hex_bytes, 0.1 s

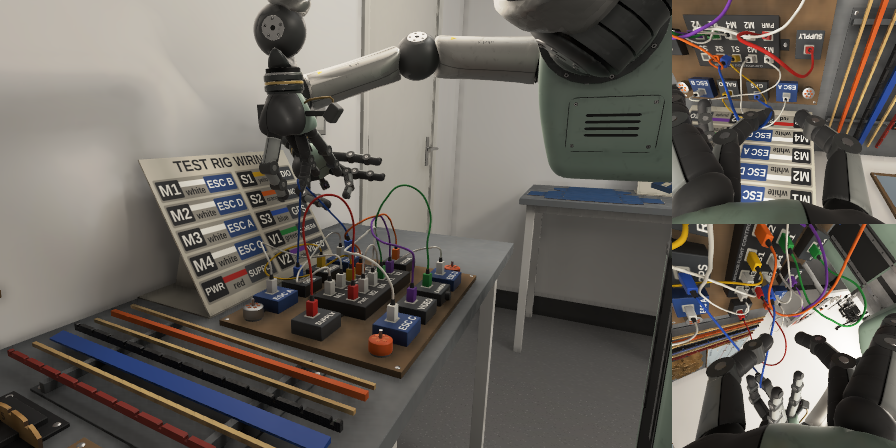R -2 128 829, 42 54 -73, 88 -44 17, 24, tips 0 -22 145, 23 103 129, 0 20 147, -23 103 129. L -72 92 697, 4 100 7, -54 8 -84, 23, tips 0 22 145, 23 -103 129, 0 -19 147, -23 -100 131. Base. Camera 317, 0 21 98, 100 0 0

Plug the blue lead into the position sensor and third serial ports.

7F27CC82882179E8A4CDF800800800800800800800800800800800800800800800800800800EE7800800800800800800800800800800800800800800800
